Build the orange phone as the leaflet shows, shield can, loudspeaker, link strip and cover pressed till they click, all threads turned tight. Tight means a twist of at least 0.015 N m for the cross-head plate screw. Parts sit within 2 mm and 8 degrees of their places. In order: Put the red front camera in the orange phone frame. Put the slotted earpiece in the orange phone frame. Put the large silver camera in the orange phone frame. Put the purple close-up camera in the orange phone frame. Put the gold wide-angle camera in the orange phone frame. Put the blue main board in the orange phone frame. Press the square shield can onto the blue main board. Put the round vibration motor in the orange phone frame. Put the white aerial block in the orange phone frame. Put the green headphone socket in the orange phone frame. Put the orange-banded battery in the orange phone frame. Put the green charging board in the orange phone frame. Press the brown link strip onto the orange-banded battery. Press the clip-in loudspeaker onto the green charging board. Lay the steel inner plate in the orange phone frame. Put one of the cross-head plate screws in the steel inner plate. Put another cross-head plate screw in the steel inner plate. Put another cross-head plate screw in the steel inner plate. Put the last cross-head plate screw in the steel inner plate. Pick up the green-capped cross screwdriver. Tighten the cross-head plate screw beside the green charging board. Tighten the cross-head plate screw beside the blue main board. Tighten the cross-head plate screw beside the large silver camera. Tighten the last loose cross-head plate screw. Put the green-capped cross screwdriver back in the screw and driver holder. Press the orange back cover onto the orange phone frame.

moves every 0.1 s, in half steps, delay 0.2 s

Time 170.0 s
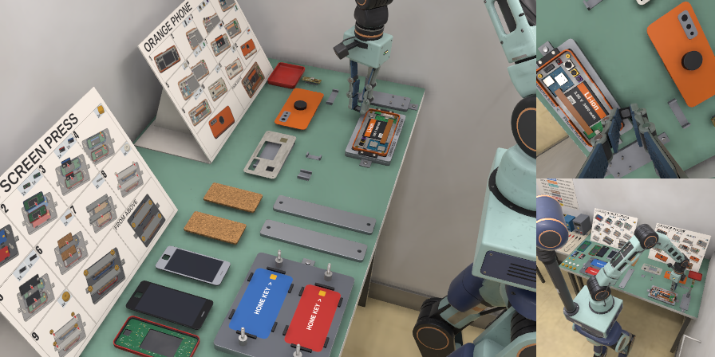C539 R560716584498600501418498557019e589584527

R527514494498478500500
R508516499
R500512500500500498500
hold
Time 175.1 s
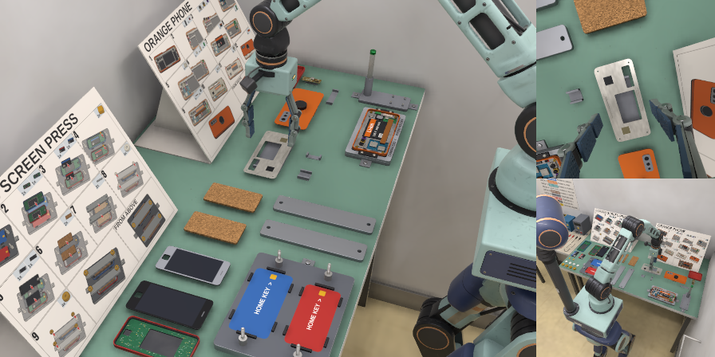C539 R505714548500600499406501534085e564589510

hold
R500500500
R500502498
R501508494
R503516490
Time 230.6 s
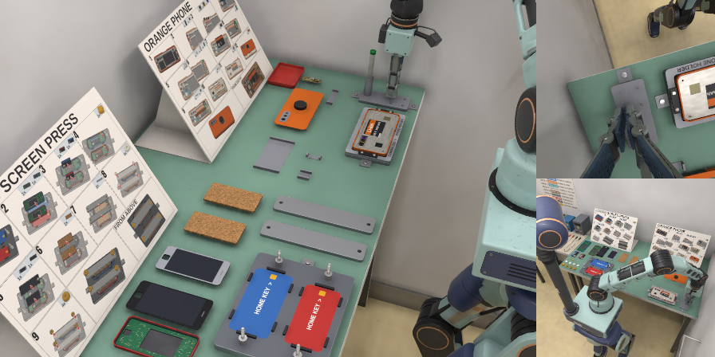C539 R582721608498600500465500406004e616598545

R500486498
R499472492e511482489
R497466466
R496468435
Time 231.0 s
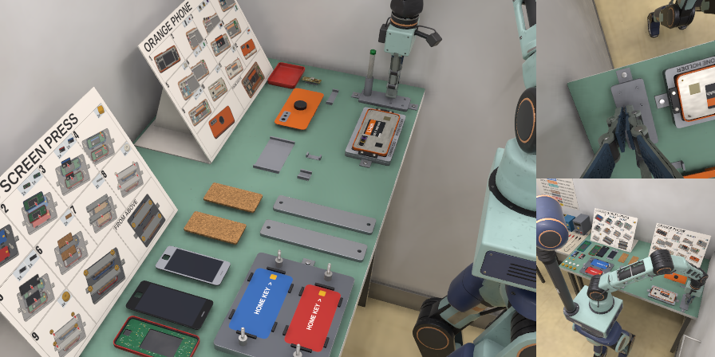C539 R582720607498600501465500406003e616597545

R492480413
R492494405
R493508421
R495514445
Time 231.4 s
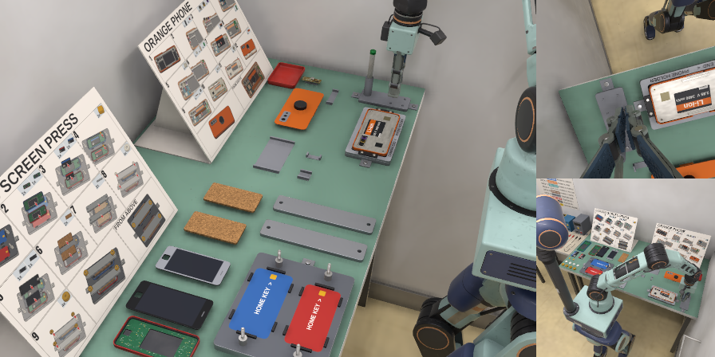C539 R580714595498600501465500406003e617587537

R497520472
R501520492
R502512498
R500504500
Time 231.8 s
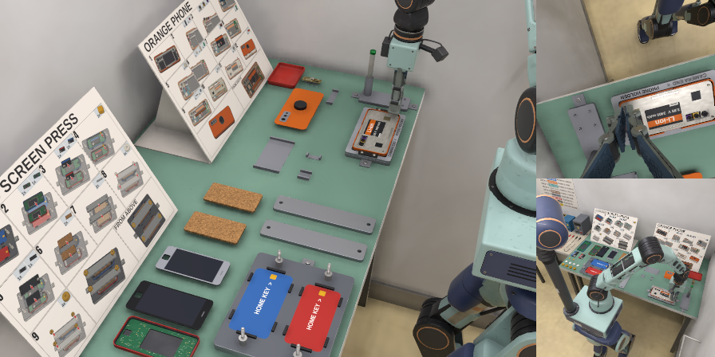C539 R579716582498600501465500406003e615582532

hold
hold
R500500502500500498500
R500500504500500496500
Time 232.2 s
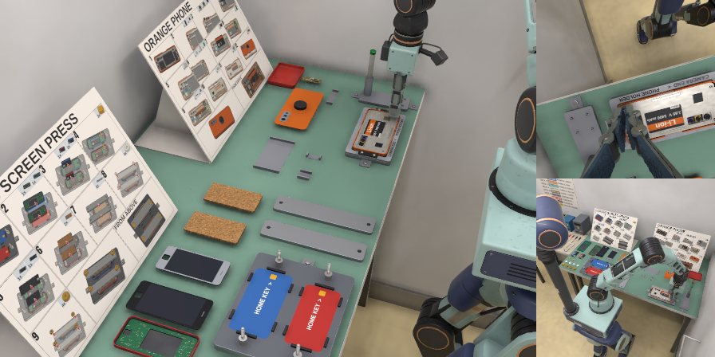C539 R579718582498600500465500406003e615583533

hold
hold
hold
R500500500498500500500
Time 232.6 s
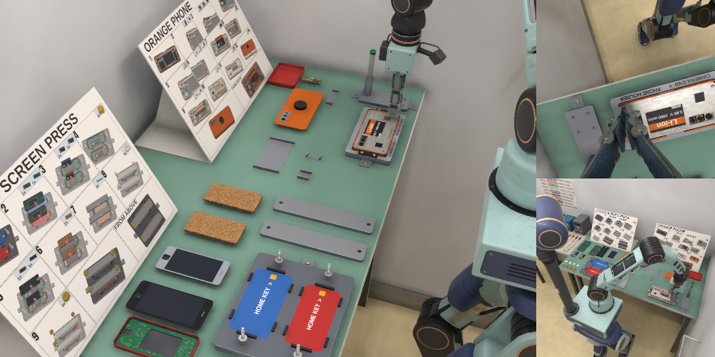C539 R579718582500600500465500406003e614584533

R500500500496500500500
hold
hold
hold
R500502500
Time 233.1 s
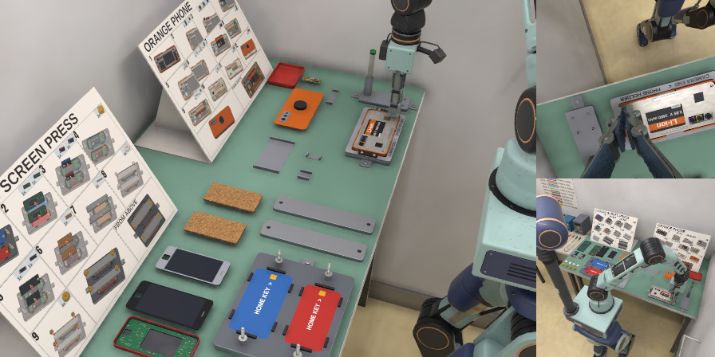C539 R579718582500600499465499406003e614584534

hold
R500504500
R500504500
hold
hold
